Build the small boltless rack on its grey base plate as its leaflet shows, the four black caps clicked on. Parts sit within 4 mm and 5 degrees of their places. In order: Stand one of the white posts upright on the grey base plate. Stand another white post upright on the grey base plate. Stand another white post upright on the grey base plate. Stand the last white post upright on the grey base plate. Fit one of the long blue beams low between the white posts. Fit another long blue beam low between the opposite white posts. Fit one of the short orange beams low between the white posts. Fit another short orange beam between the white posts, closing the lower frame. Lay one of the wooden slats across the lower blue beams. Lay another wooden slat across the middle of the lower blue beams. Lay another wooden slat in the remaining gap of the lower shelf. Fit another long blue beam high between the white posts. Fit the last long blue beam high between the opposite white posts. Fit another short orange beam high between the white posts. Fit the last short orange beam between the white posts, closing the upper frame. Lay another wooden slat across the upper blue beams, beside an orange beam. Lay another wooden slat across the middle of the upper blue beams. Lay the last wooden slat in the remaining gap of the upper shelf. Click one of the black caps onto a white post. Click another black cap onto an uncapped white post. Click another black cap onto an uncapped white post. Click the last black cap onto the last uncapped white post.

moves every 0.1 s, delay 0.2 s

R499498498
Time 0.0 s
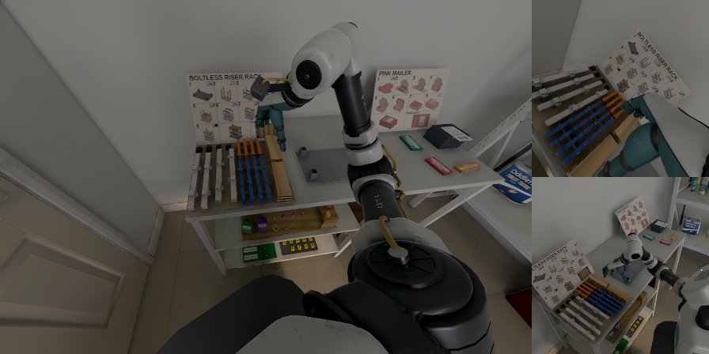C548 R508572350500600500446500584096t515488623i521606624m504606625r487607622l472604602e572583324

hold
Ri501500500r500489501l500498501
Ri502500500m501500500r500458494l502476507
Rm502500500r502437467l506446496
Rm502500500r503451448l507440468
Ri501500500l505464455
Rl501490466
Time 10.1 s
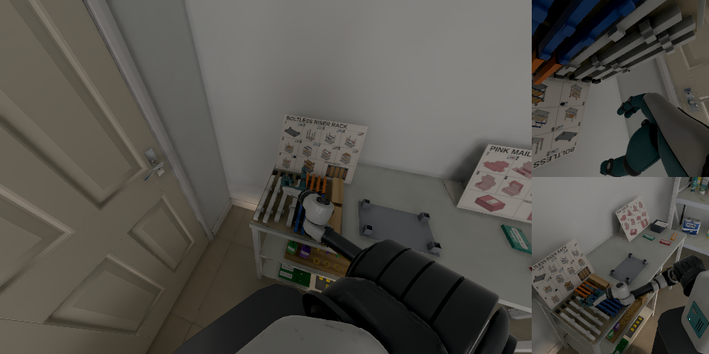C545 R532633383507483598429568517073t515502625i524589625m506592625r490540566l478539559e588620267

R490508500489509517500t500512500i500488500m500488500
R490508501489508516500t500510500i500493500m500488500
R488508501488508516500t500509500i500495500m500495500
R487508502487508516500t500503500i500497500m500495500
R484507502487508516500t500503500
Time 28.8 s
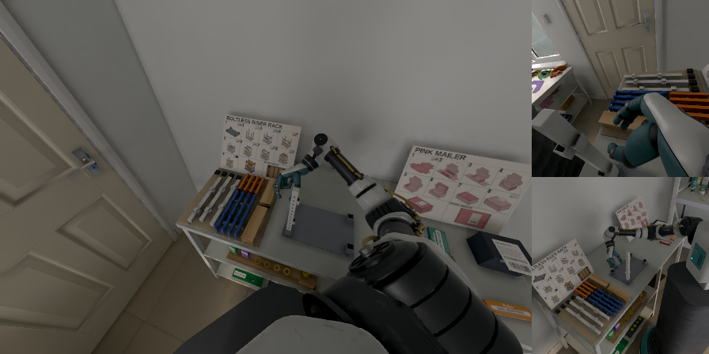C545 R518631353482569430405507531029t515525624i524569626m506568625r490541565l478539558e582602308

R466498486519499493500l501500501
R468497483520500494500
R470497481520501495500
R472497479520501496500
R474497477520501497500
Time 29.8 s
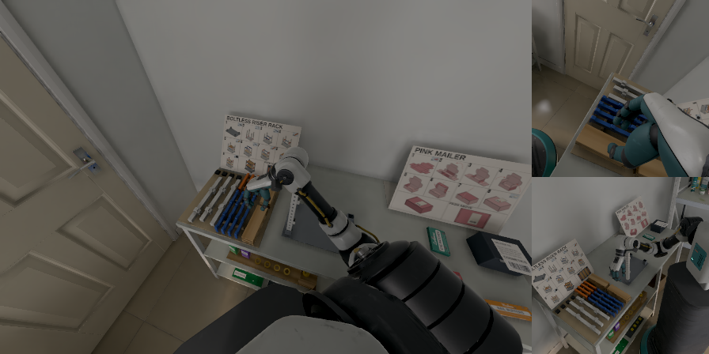C545 R493631340494598481407501536029t515525624i524569626m506568625r490540566l479539560e564625291

hold
hold
hold
hold
R498499499
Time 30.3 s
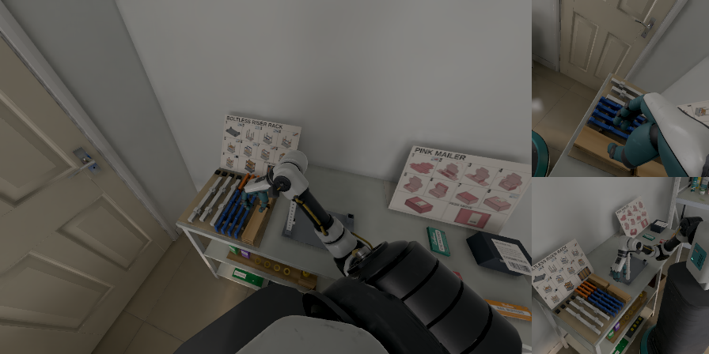C545 R493631339494598483407501536029t515525624i524569626m506568625r490540566l479539560e564625290

hold
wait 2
B502502502
B509511508
B519523516
B529535524
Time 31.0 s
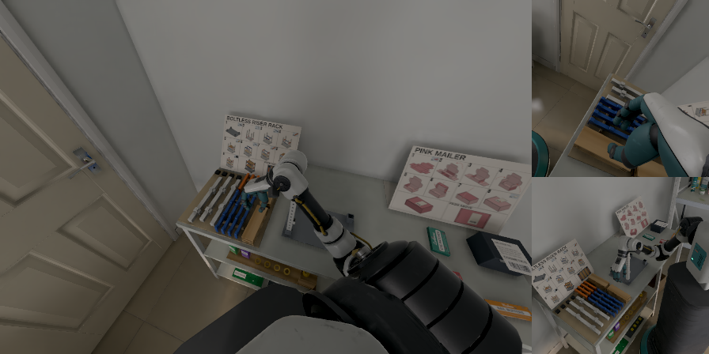C545 R492631340494598483407500536029t515525624i524569626m506568625r490540566l479539560e561625291

B535543530
B538548533
B537546532
B533541528
B526532522
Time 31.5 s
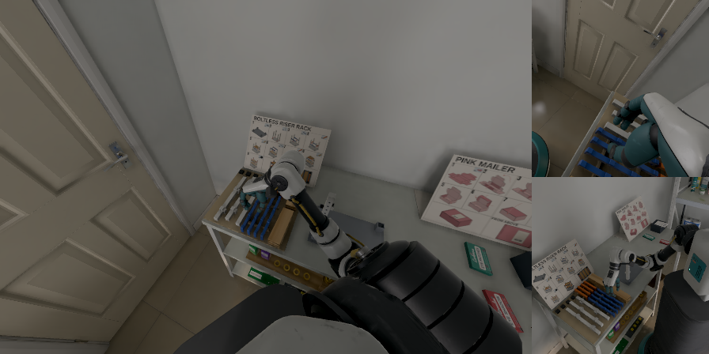C545 R492631339494598483407501536029t515525624i524569626m506568625r490540566l479539560e559626291

B517521515
hold
hold
hold
hold
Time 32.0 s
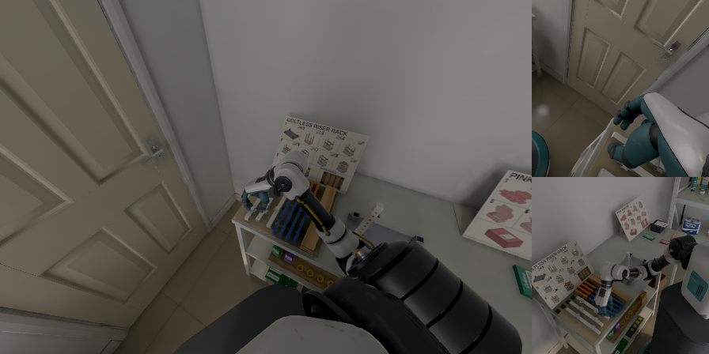C545 R494631339494598483407501536029t515525624i524569626m506568625r490540566l479539560e567625290

hold
hold
hold
hold
hold
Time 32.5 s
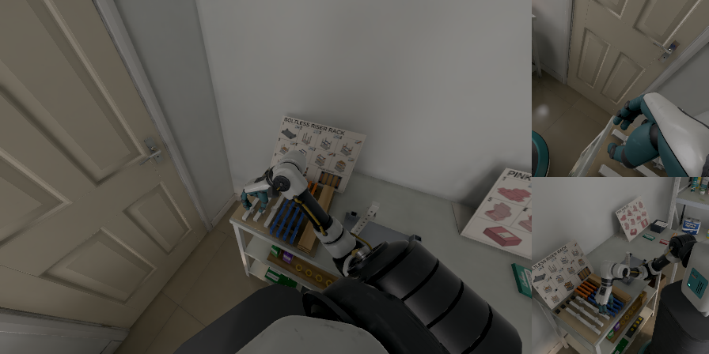C545 R493631339494598483407501536029t515525624i524569626m506568625r490540566l479539560e563625290

hold
hold
R499500501501500500500
R499505511504501499500
R500512524508502498500
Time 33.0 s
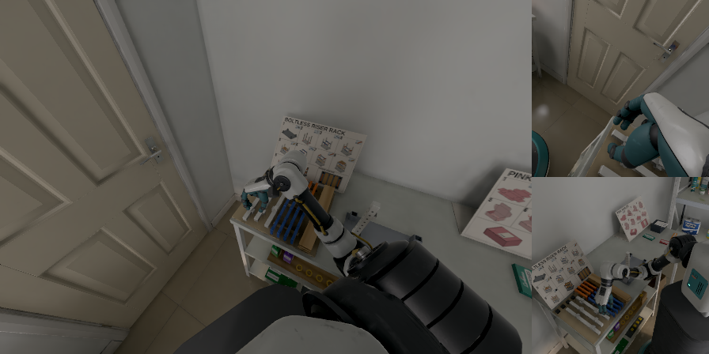C545 R493631340494598483407500536029t515525624i524569626m506568625r490540566l479539560e563625290

R500519536512503496500
R501523543514504495500
R500525547516505494500
R499527549518505493500
R498528549519504491500
